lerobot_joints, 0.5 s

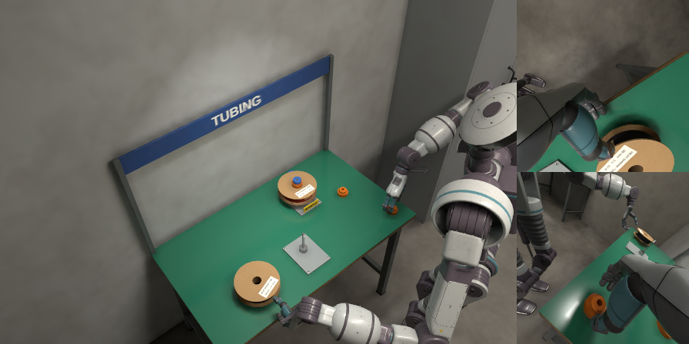R joints 48 77 -81 131 71 -33 -30, 330 -219 56, -1 -1 -100, 20 98 -1, 66, tips 21 15 153, 33 101 155, 9 101 154. L joints 3 29 25 103 50 -80 143, 565 539 64, 85 -37 -37, 34 -14 93, 62, tips 22 -17 153, 34 -99 154, 9 -99 154. Torso joints 551. Base. Camera 90 1299 1746, 40 -59 -70, -86 -50 -7
{"right_j1.pos": 48.0, "right_j2.pos": 76.8, "right_j3.pos": -80.7, "right_j4.pos": 130.5, "right_j5.pos": 70.7, "right_j6.pos": -33.3, "right_j7.pos": -30.3, "right_grip.pos": 55, "right_thumb_x.pos": 21.4, "right_thumb_y.pos": 15.4, "right_thumb_z.pos": 153.4, "right_index_x.pos": 33.5, "right_index_y.pos": 101.4, "right_index_z.pos": 154.6, "right_middle_x.pos": 9.3, "right_middle_y.pos": 101.3, "right_middle_z.pos": 154.4, "left_j1.pos": 2.7, "left_j2.pos": 28.6, "left_j3.pos": 24.6, "left_j4.pos": 102.8, "left_j5.pos": 49.6, "left_j6.pos": -80.0, "left_j7.pos": 142.6, "left_grip.pos": 52, "left_thumb_x.pos": 21.8, "left_thumb_y.pos": -17.0, "left_thumb_z.pos": 153.3, "left_index_x.pos": 33.6, "left_index_y.pos": -99.0, "left_index_z.pos": 154.5, "left_middle_x.pos": 8.8, "left_middle_y.pos": -99.1, "left_middle_z.pos": 154.3, "t1.pos": 550.8, "forward.pos": 0.0, "left.pos": 0.0, "turn_left.pos": 0.0}

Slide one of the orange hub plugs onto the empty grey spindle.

{"right_j1.pos": 46.0, "right_j2.pos": 74.7, "right_j3.pos": -81.5, "right_j4.pos": 127.3, "right_j5.pos": 69.0, "right_j6.pos": -31.3, "right_j7.pos": -31.2, "right_grip.pos": 55, "right_thumb_x.pos": 21.4, "right_thumb_y.pos": 14.3, "right_thumb_z.pos": 153.4, "right_index_x.pos": 33.5, "right_index_y.pos": 99.8, "right_index_z.pos": 154.6, "right_middle_x.pos": 9.3, "right_middle_y.pos": 99.7, "right_middle_z.pos": 154.4, "left_j1.pos": 2.7, "left_j2.pos": 28.6, "left_j3.pos": 24.6, "left_j4.pos": 102.8, "left_j5.pos": 49.7, "left_j6.pos": -79.9, "left_j7.pos": 142.6, "left_grip.pos": 52, "left_thumb_x.pos": 21.7, "left_thumb_y.pos": -17.2, "left_thumb_z.pos": 153.3, "left_index_x.pos": 33.6, "left_index_y.pos": -99.3, "left_index_z.pos": 154.5, "left_middle_x.pos": 8.8, "left_middle_y.pos": -99.6, "left_middle_z.pos": 154.3, "t1.pos": 550.9, "forward.pos": 0.0, "left.pos": 0.2, "turn_left.pos": 0.0}
